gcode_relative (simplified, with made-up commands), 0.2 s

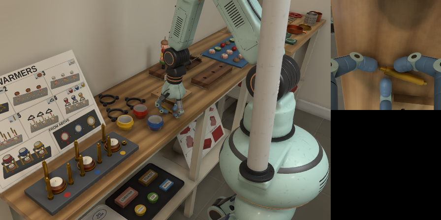R 338 -44 3, -1 0 -100, 92 -39 -1, 27, tips 0 -22 132, 18 10 132, -19 11 132. Base. Camera -229 873 737, 45 -70 -55, -81 -58 6

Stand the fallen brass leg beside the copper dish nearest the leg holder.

G91 G1 X0.0 Y0.0 Z-2.5 A0.0 B0.0 C0.0 S27.6
